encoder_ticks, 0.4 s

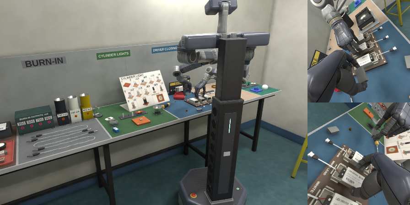R joints 26 44 -68 67 76 -81 -81, 450 -44 57, 0 0 -100, -33 94 0, 51, tips 15 14 124, 23 79 125, 6 80 126, -10 41 66, -21 39 60. L joints -57 79 121 112 -36 -89 -130, 383 101 116, 0 0 -100, -50 86 0, 24, tips 15 -20 124, 15 -73 125, 6 -45 62, -10 -43 56, -22 -42 51. Torso joints 664. Base. Camera -1352 673 733, 92 -15 -36, -17 -98 -3
2348,2545,1278,2811,2916,1132,1123,51,15,14,124,23,79,125,6,80,126,-10,41,66,-21,39,60,1400,2950,3430,3324,1638,1039,570,24,15,-20,124,15,-73,125,6,-45,62,-10,-43,56,-22,-42,51,664,0,0,2048

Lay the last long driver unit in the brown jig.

2501,2499,1230,3052,2880,1056,1258,57,15,11,124,23,82,125,6,83,126,-10,40,65,-21,39,59,1396,2952,3431,3324,1638,1040,571,9,16,-36,121,17,-56,122,6,-45,62,-11,-42,56,-22,-42,51,663,0,0,2048
